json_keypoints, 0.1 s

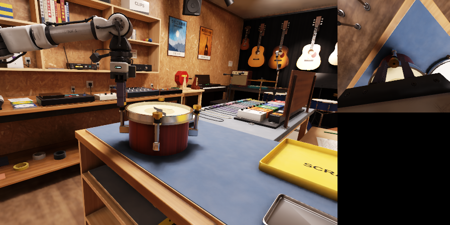R 708 91 152, 0 0 -100, 63 78 -1, 36. Base. Camera 402 -427 263, 69 68 -24, 71 -70 5
{"arm": {"points": [708.7, 91.8, 271.9, 690.6, 69.7, 152.1, 725.6, 113.0, 151.7]}, "base": [0.0, 0.0, 0.000]}

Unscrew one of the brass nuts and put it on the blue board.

{"arm": {"points": [708.8, 91.3, 272.1, 682.4, 80.4, 152.3, 733.8, 101.8, 151.9]}, "base": [0.1, 0.0, 0.000]}
